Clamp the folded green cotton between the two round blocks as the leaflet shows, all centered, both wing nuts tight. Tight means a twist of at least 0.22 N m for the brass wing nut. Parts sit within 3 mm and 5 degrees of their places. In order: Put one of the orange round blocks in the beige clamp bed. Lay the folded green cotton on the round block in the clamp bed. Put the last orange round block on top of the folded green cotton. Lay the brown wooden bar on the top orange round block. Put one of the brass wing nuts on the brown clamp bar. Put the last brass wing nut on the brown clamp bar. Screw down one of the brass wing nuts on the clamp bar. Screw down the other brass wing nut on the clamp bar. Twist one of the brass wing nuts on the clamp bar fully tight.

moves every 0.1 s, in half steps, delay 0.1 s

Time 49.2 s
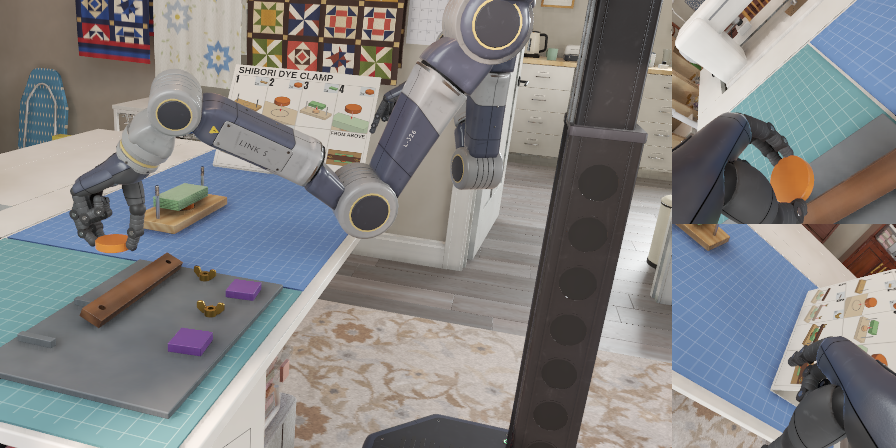C519 R540565624500600500404500528072t515488623i515605624m506543575r491540566l479539560e580575577 L424580463500600499596500470042t515482624i524425626m506425625r490458556l478458551e514565471

L501490604502502500500
L503490605
L503490605500502500500
L501490604500504500500
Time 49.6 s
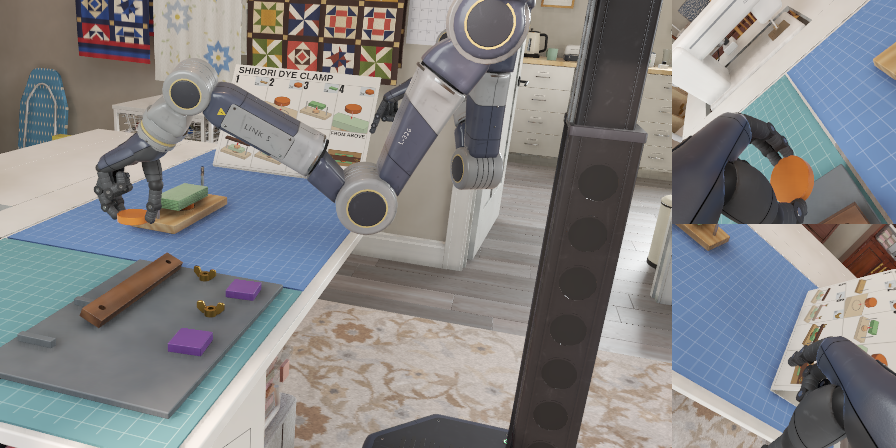C519 R540565624500600500404500528072t515488623i515605624m506543575r491540566l479539560e580575577 L424577489500600500595500469042t515482624i524425626m506425625r490457555l478458551e515566479

L501490604
L501492604
L501496604e485484542
L501498604500502500500e485480544
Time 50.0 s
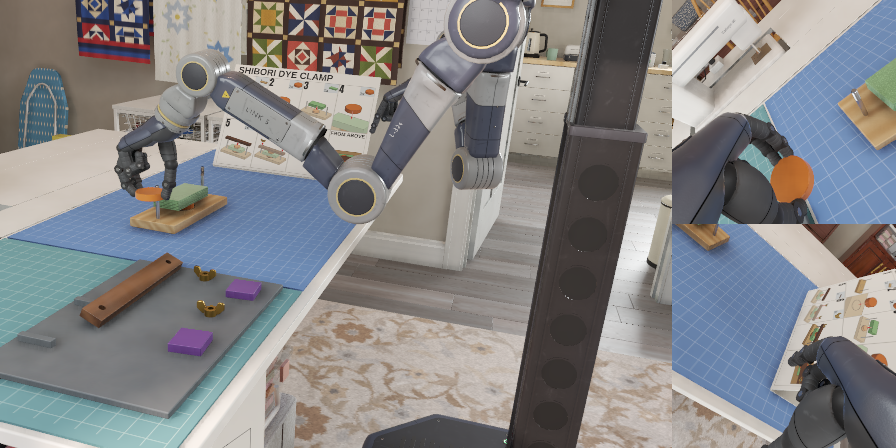C519 R540565624500600500404500528072t515488623i515605624m506543575r491540566l479539560e580575577 L424575513500600499595500468042t515482624i524425626m506425625r490457555l478458551e513563487

L503500605
L501500604
L501500604502502502500
L501502602
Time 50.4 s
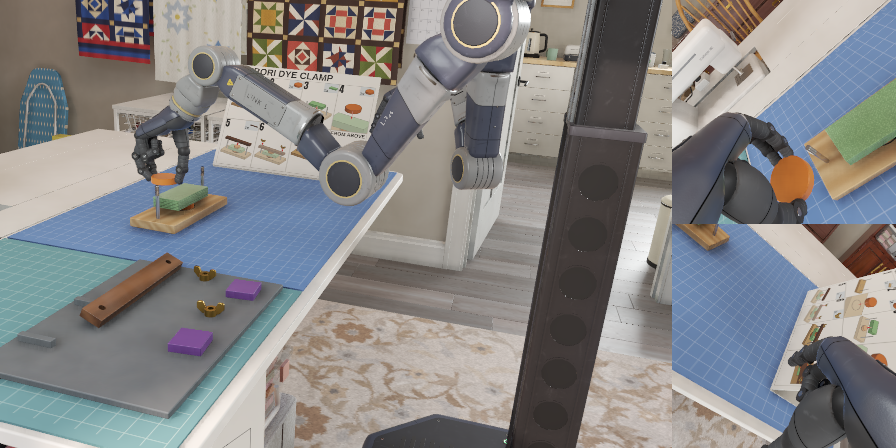C519 R540565624500600500404500528072t515488623i515605624m506543575r491540566l479539560e580575577 L424575537501600499594499467042t515482624i524425626m506425625r490457555l478458551e510558496

L503508597
L501514584
L501516564
L502516539
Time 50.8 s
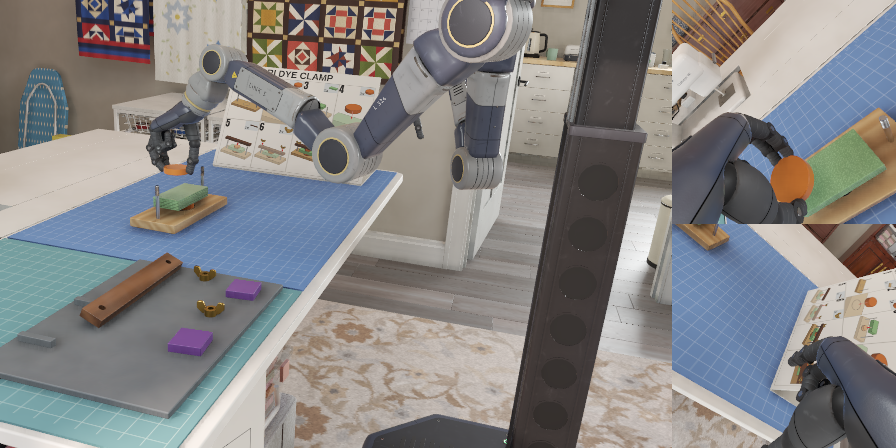C519 R540565625500600500404500528072t515488623i515605624m506543575r491540566l479539560e580575577 L424577557500600499594500466042t515482624i524425626m506425625r490457555l478458551e507552503

L503510517
hold
hold
hold
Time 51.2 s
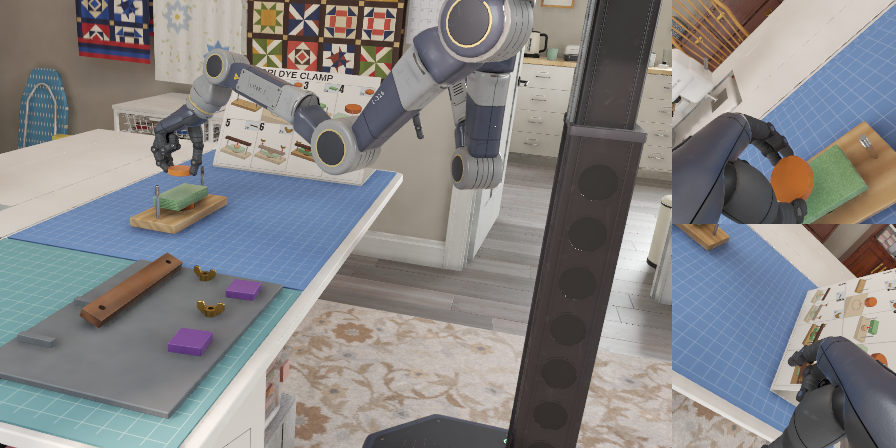C519 R540565624500600500404500528072t515488623i515605624m506543575r491540566l479539560e580575577 L425579561500600500594500466042t515482624i524425626m506425625r490457555l478458551e507552504

hold
hold
L501500496
hold
L501502496
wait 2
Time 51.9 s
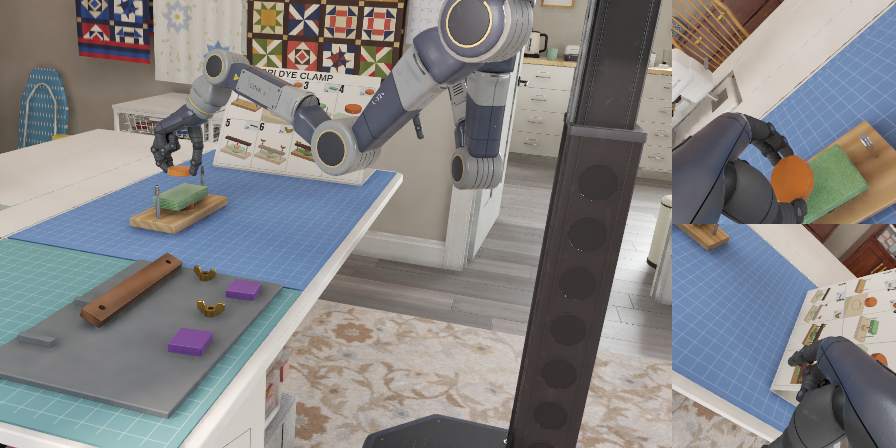C519 R540565625500600500404500528072t515488623i515605624m506543575r491540566l479539560e580575577 L425579561500600500594500466042t515482624i524425626m506425625r490457555l478458551e508552504

hold
hold
L502512498
L502524498500500498500
L505534497
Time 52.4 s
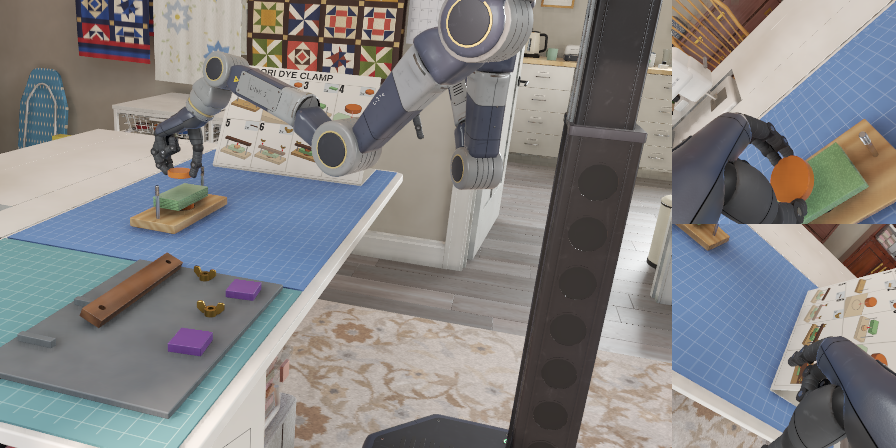C519 R540565625500600500404500528072t515488623i515605624m506543575r491541566l479539560e580575577 L425582561500600500594500466042t515482624i524425626m506425625r490457555l478458551e508552504

L503538496
L502532498
L502522498
L502512498
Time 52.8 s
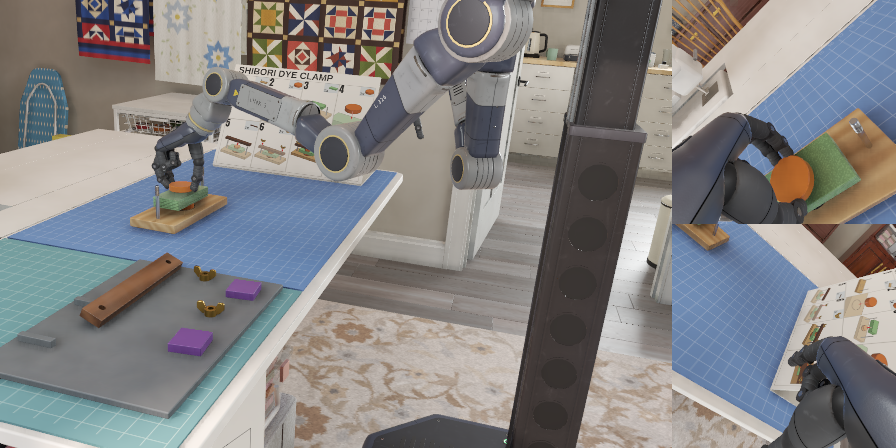C519 R540565624500600500404500528072t515488623i515605624m506543575r491540566l479539560e580575577 L425588561501600500594499466042t515482624i524425626m506425625r490457555l478458551e509554503

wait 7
Lt500492499i499504499m500504499
Lt500499500i500501500m500501500
Lt500501500i500499500m500499500
Lt500502500i500497500m500497500
Lt500503500i500496500m500496500
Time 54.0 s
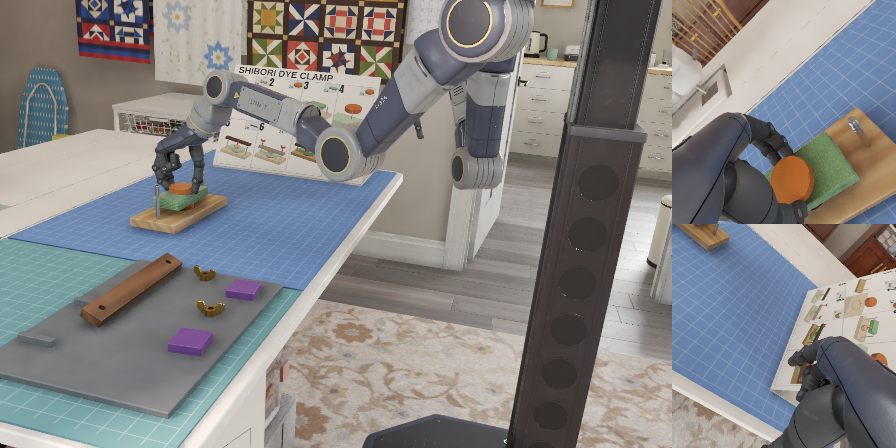C519 R540565624500600500404500528072t515488623i515605624m506543575r491540566l479539560e580575577 L425588561500600500594500466045t515484624i524424626m506424625r490457555l478458551e509554503

Lt500507500i500493500m500492500r500501502l500501501
Li500494500m500490501r500502504l500502504
L500502498m500491501r500504505l501503504
Lm500497500r500502506l501501505
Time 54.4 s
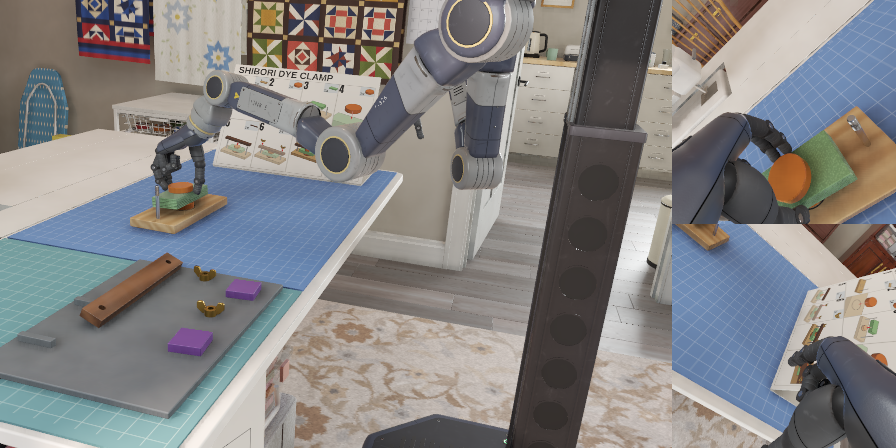C519 R540565625500600500404500528072t515488623i515605624m506543575r491540566l479539560e580575577 L425589560501600500594499466059t515490624i524417625m506415625r490458558l478460553e509554503

Lm500501500r500500503
Lm500502500r500500502l501501503
Lr500500502l500500502
L500492498m500501500l500500502
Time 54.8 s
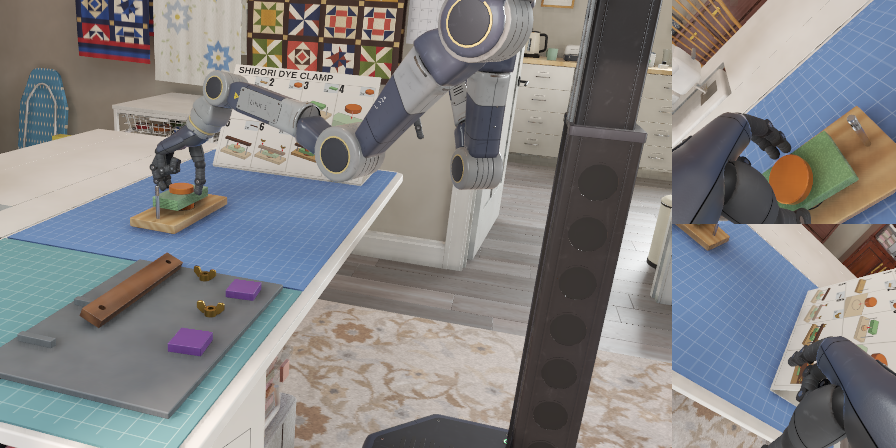C519 R540565625500600500404500528072t515488623i515605624m506543575r491540566l479539560e580575577 L425589560501600500594499466061t515491624i524416625m506415626r490460563l479461558e509554503

L500476498r500500502
L502456490r500500502
L503442474
L505448448
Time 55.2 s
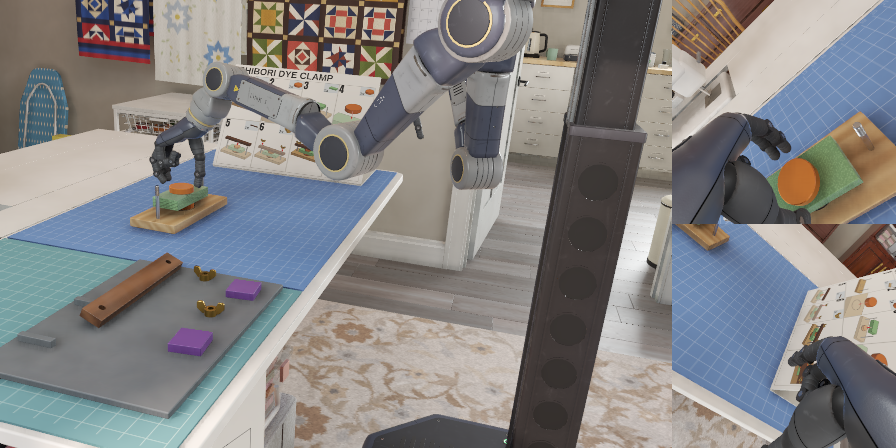C519 R540565625500600500404500528072t515488623i515605624m506543575r491540566l479539560e580575577 L425581559500600500594500466060t515491624i524416625m506415626r490460566l479461559e508553503

L507472418
L507492397
L509500389500498500500
L509502389
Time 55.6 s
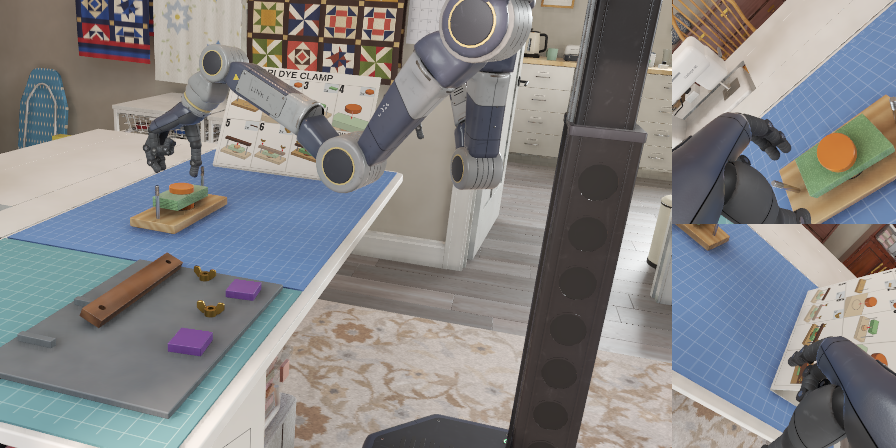C519 R540565625500600500404500528072t515488623i515605624m506543575r491541566l479539560e580575577 L426575544500600500594500466060t515491624i524416625m506415626r490460566l479461559e510558497

L508502391
L508504391500498498500
L510506392
L510508392498498500500
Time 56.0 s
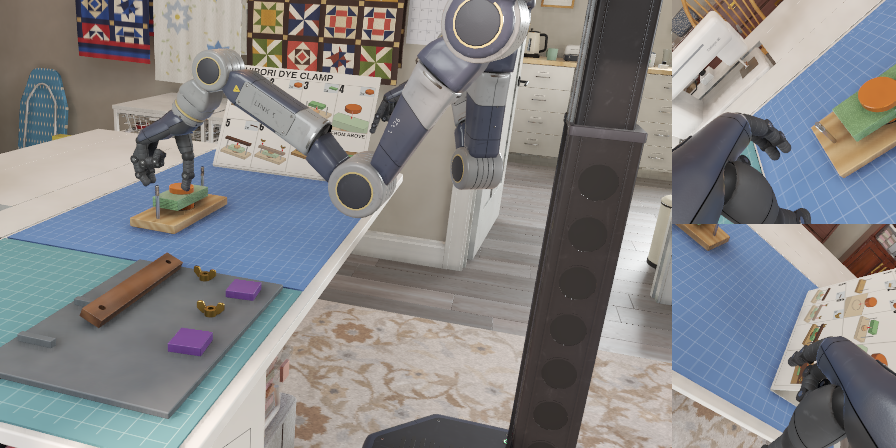C519 R540565624500600500404500528072t515488623i515605624m506543575r491540566l479539560e580575577 L428576516500600500595500468060t515491624i524416625m506415626r490460566l479461559e516565485

L508510393
L508512393
L508512393500498500500
L510514394
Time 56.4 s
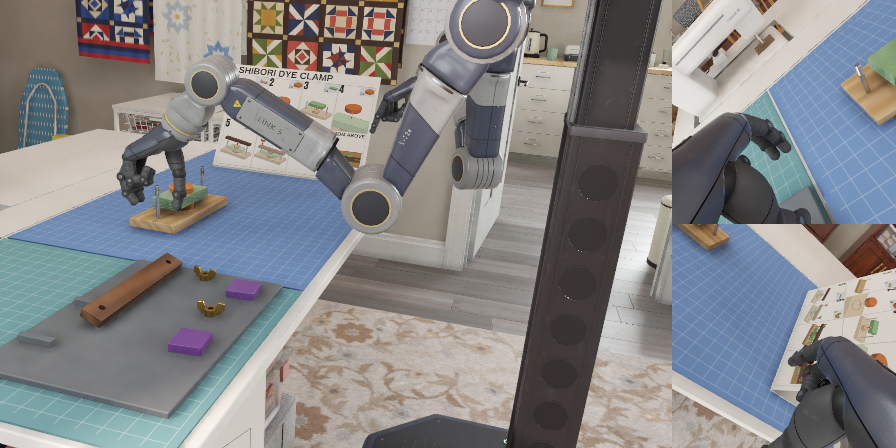C519 R540565624500600500404500528072t515488623i515605624m506543575r491540566l479539560e580575577 L430578493500600500595500469060t515491624i524416625m506415626r490460566l479461559e519568479

L510514392
L509518396500498498500
L507524406
L505532426
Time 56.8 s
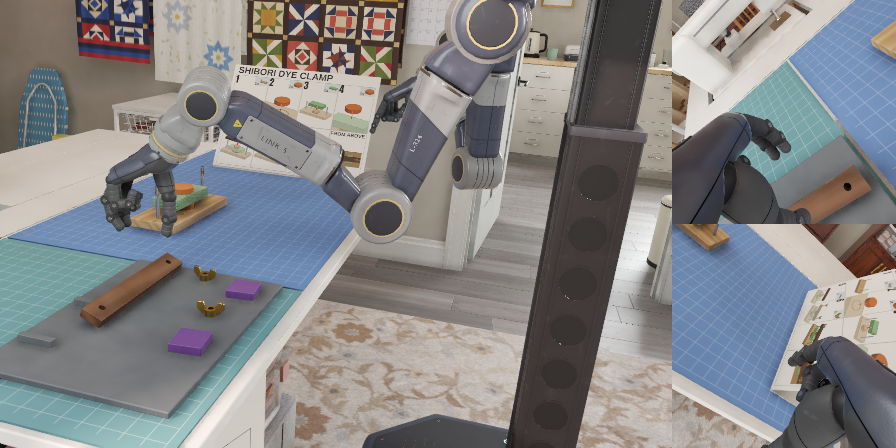C519 R540565624500600500404500528072t515488623i515605624m506543575r491540566l479539560e580575577 L431581469501600500595499470060t515491624i524416625m506415626r490460566l479461559e520569473

L505540458
L503536484
L503520496
hold
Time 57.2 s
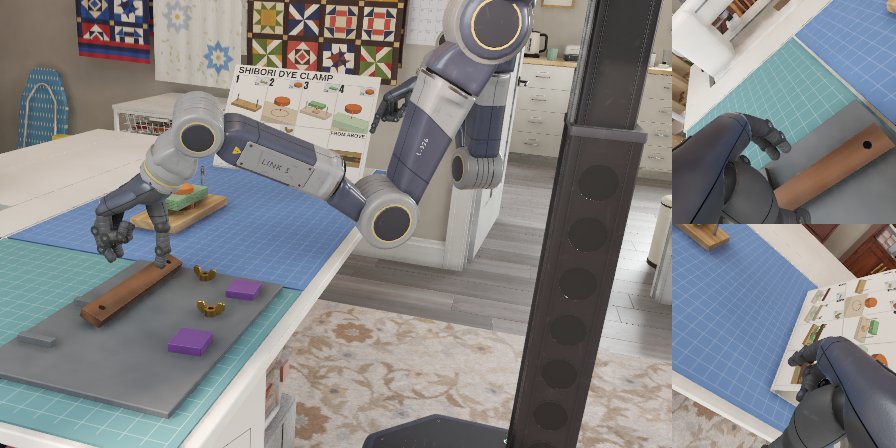C519 R540565624500600500404500528072t515488623i515605624m506543575r491540566l479539560e580575577 L432588461501600500595499470060t515491624i524416625m506415626r490460566l479461559e522569472

hold
hold
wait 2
L502500502
hold
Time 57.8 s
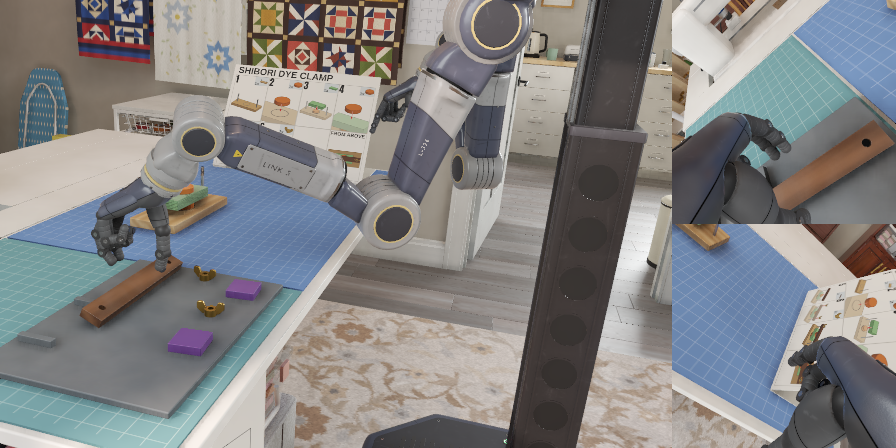C519 R540565624500600500404500528072t515488623i515605624m506543575r491541566l479539560e580575577 L432588462501600500595499470060t515491624i524416625m506415626r490460566l479461559e522569472

hold
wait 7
L495508497500496502500t500495500i500505500m500505500
L491514494499494504500
L495520495500496502500t500495500i500505500m500505500
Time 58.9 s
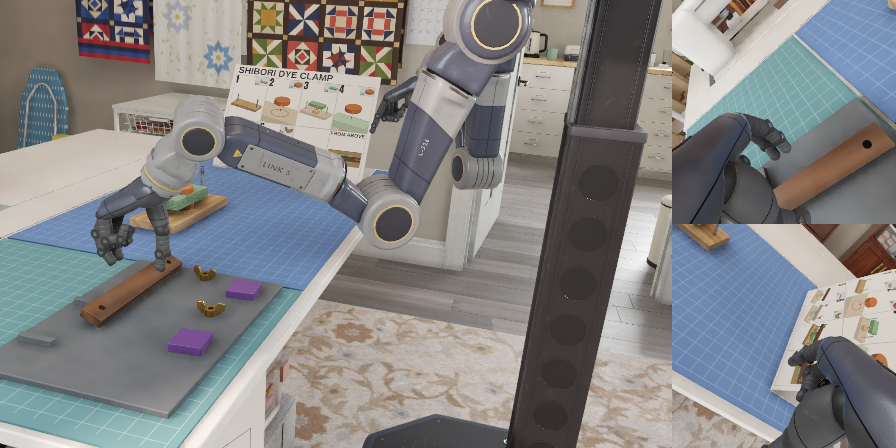C519 R540565624500600500404500528072t515488623i515605624m506543575r491541566l479539560e580575577 L431589461500600500596500472056t515489624i524419625m506418626r490460566l479461559e523570472

L500524498t500496500i500504500m500504500
L504526499t500499500i500501500m500501500
L507524497t500495499i500503499m500503499r500500499
L509518496t500498500i500501500m500501500r499500500
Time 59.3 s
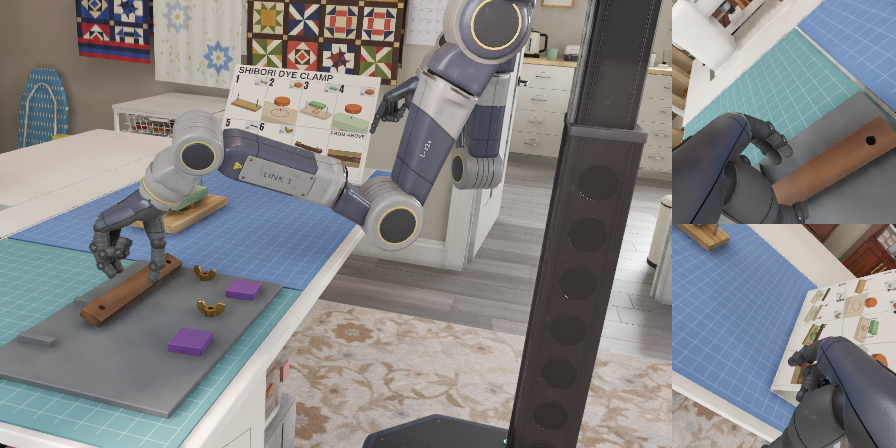C519 R540565624500600500404500528072t515488623i515605624m506543575r491540566l479539560e580575577 L431594461500600500596500473048t515485624i524423625m506422626r490460566l479461559e525570472

L513514497t500496500i500503500m500503500
L513510497t500500501i500500501m501500500r500500501
L513506497t500501500m501500500
L513506497i500499500m500499500
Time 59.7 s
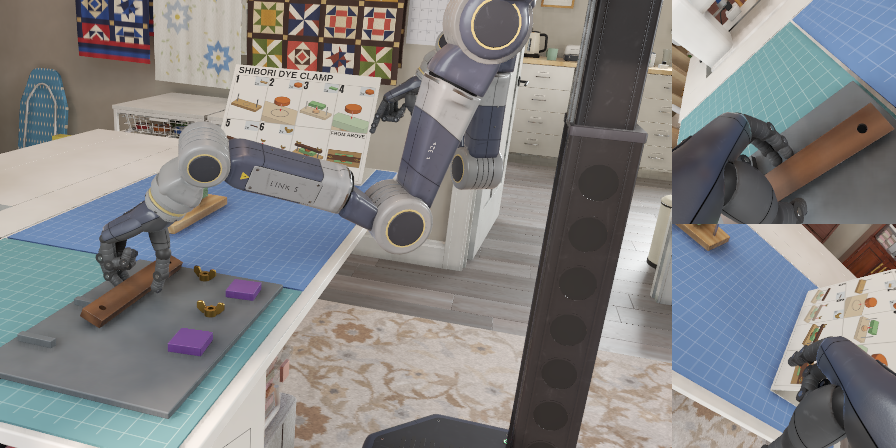C519 R540565624500600500404500528072t515488623i515605624m506543575r491541566l479539560e580575577 L433597460499600500596500473043t515482625i524424626m507424625r490460566l479461559e527571472

L513510497
L511510496
L507508497
L500508500
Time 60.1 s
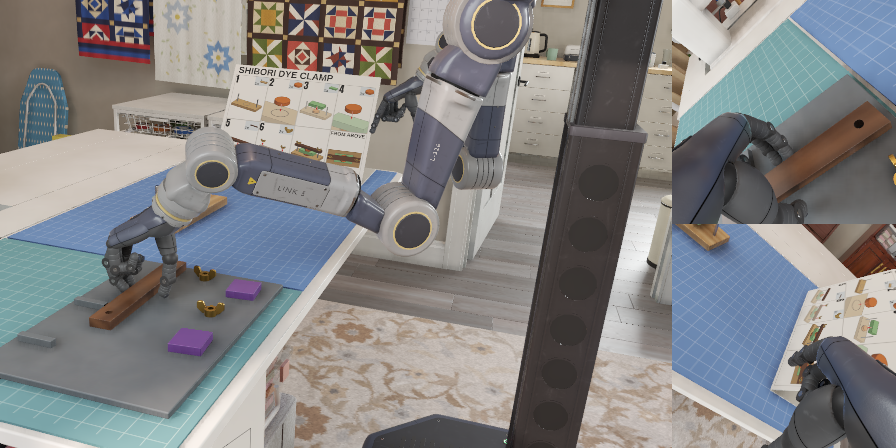C519 R540565624500600500404500528072t515488623i515605624m506543575r491540566l479539560e580575577 L435598459499600500596500473045t515483624i524423626m506424625r490460566l479461559e529572472

L493508503
hold
hold
hold
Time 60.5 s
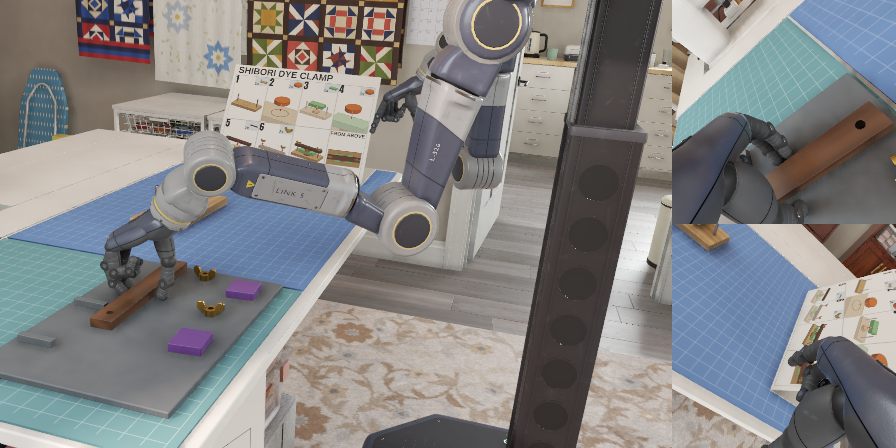C519 R540565624500600500404500528072t515488623i515605624m506543575r491541566l479539560e580575577 L434599460500600500596500473045t515483624i524424625m506424625r490460566l479461559e529572472

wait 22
Lt500495500i500505500m500505500
Lt500488500i500512500m500512500
Lt500488500i500512500m500512500
Lt500490500i500506500m500505500
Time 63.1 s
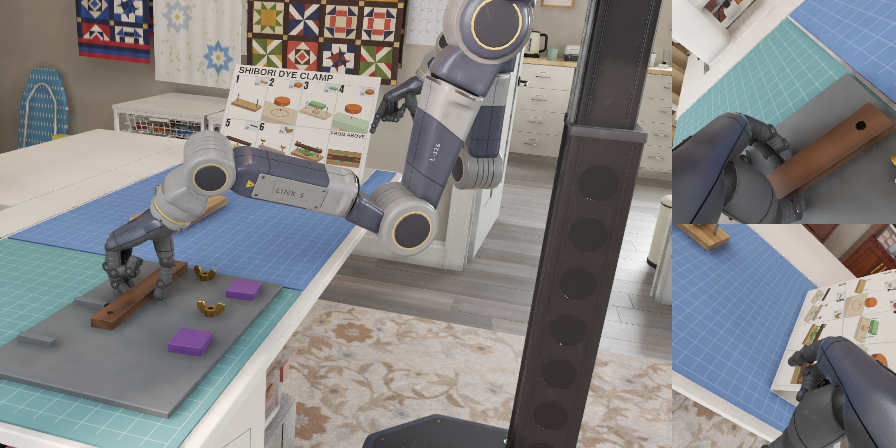C519 R540565624500600500404500528072t515488623i515605624m506543575r491540566l479539560e580575577 L434599460499600500596500473029t515476625i524432626m506432626r490460566l479461559e529572472

L502498498t500498499i500502499m500501499r500500499
L502482498t501492498i499504499m500503498r500500498l500500499
L500462502t501487496i499507498m500507497r500500497l501500497
L498440518t501486496i499507498r500500497
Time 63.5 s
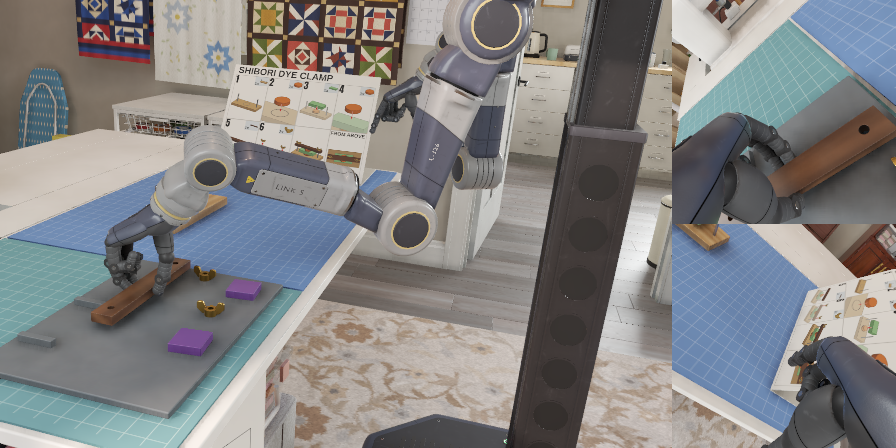C519 R540565624500600500404500528072t515488623i515605624m506543575r491541566l479539560e580575577 L434595460499600500596500473028t515475624i524432626m507432625r490460565l479461558e527571472

L498430538t501485496i499509498m499508498r500500497l501499497
L495440564r500500497
L492456588500502500500r500500497l500500498
L492466598r500500497l500500498
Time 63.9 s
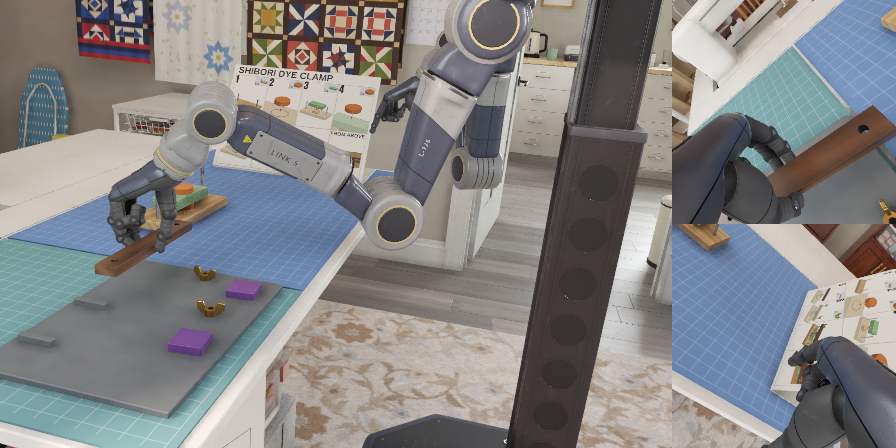C519 R540565624500600500404500528072t515488623i515605624m506543575r491540566l479539560e580575577 L433582473499600500596501472027t515475624i524433626m506433626r490460561l479460555e523570475

L492472600500502500500
L491474602500504500500r500499497l500499498
L491478602
L491484602502502500500
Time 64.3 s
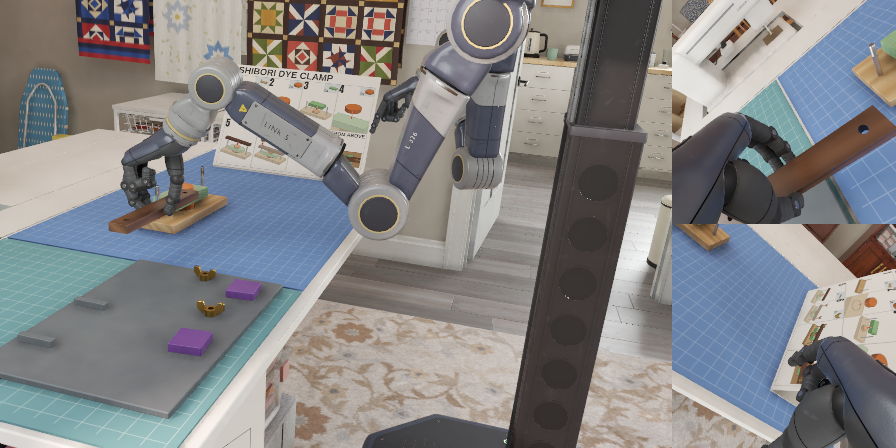C519 R540565624500600500404500528072t515488623i515605624m506543575r491541566l479539560e580575577 L431576496499600499596500471027t515475624i524433626m506433626r490459558l479459552e519568480

L491490604502504500500r500499499l500499499
L491494604
L491498604500502500500
L493500605500502500500r499499499e479476545
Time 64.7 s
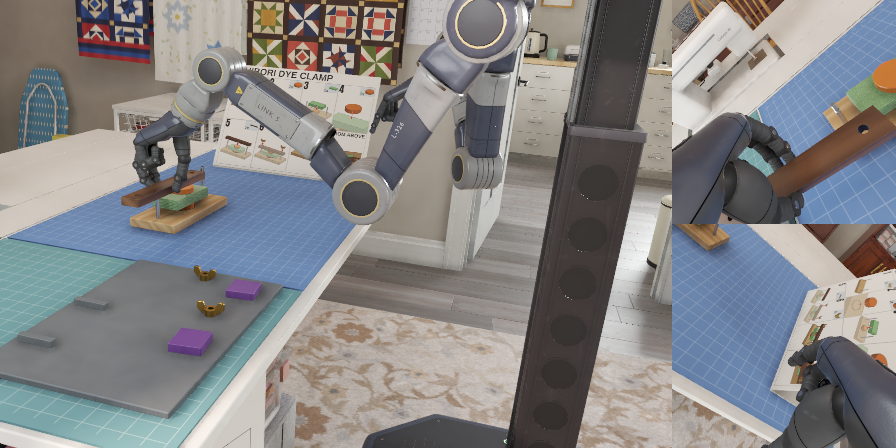C519 R540565624500600500404500528072t515488623i515605624m506543575r491540566l479539560e580575577 L429574517500600500595500469027t515475624i524433626m506433626r490459557l478458551e516565485

L493500605
L491500604502502502500
L491502602
L492506596500502500500
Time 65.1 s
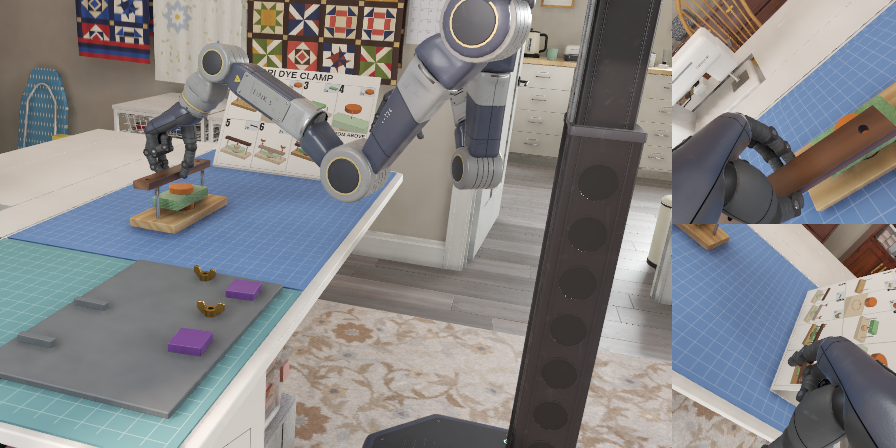C519 R540565624500600500404500528072t515488623i515605624m506543575r491540566l479539560e580575577 L426574541500600500595500467027t515475624i524433626m506433626r490458556l478458551e512560494

L492510586500502500500
L495514564
L497516542
L500510520
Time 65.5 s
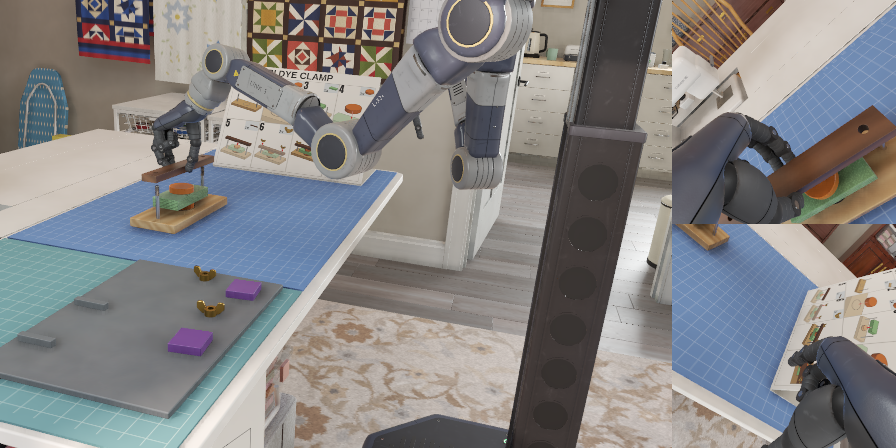C519 R540565625500600500404500528072t515488623i515605624m506543575r491540566l479539560e580575577 L425577559500600499594500467027t515475624i524433626m506433626r490458556l478458551e507552504

hold
hold
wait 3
L501500496
hold
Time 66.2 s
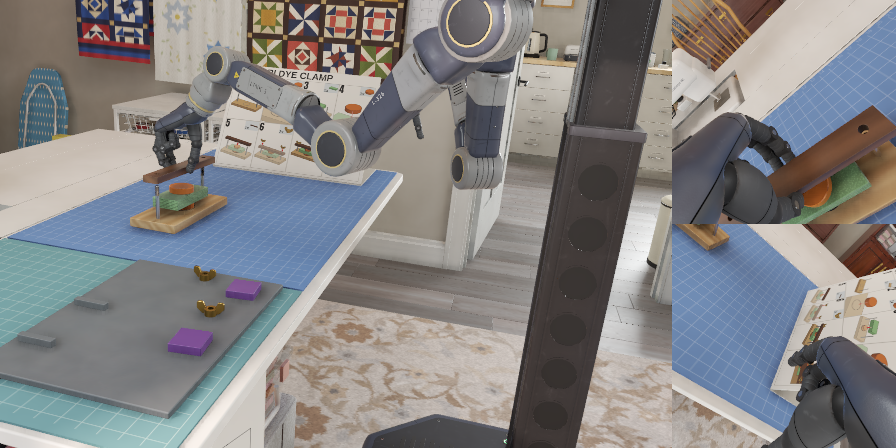C519 R540565625500600500404500528072t515488623i515605624m506543575r491540566l479539560e580575577 L425578560500600500594500467027t515475624i524433626m506433626r490458556l478458551e507552504

L501500496
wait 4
L500502500
L500504502502498500500
L500506502502496500500
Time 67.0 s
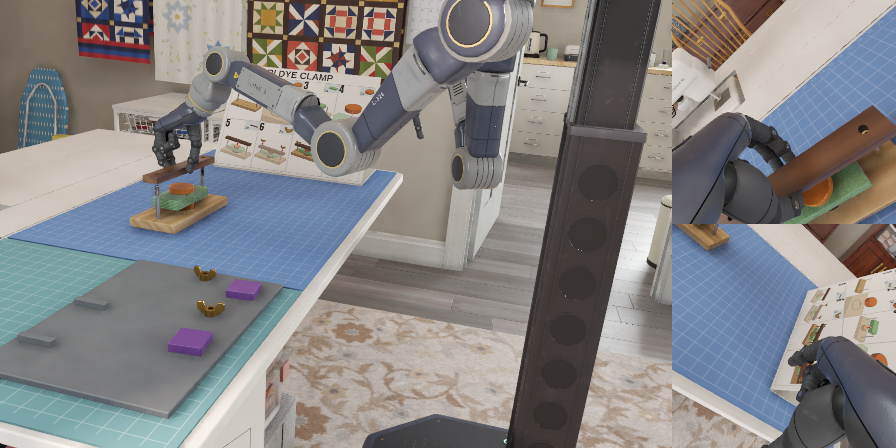C519 R540565624500600500404500528072t515488623i515605624m506543575r491540566l479539560e580575577 L424578560500600500594500467027t515475624i524433626m506433626r490458556l478458551e507552504

L500510498
L502510498
L502510498
L500510498
